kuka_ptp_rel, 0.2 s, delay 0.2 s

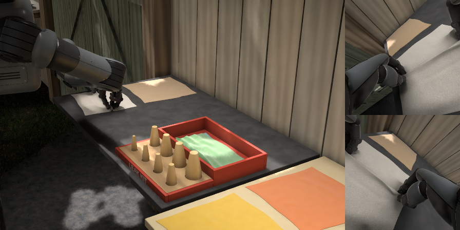R joints 65 -2 -96 88 24 -81 105, 390 245 17, 0 2 -100, 98 21 1, 0, tips 17 36 122, 24 50 125, 6 53 122, -14 43 57. L joints -49 59 5 130 21 -41 46, 350 437 16, -1 0 -100, -98 -21 1, 0, tips 18 -50 122, 25 -66 124, 6 -61 124, -14 -42 57. Torso joints 665. Base. Camera 113 -1460 722, 27 87 -40, 95 -30 0

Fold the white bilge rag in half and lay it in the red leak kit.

R: PTP_REL {A1 0.19, A2 0.36, A3 0.45, A4 0.73, A5 0.15, A6 -0.47, A7 -0.21}
R: SET_thumb({thumb_x 0.0, thumb_y 0.4, thumb_z -1.0})
L: PTP_REL {A1 -0.44, A2 0.21, A3 0.62, A4 0.55, A5 0.37, A6 -0.26, A7 0.01}
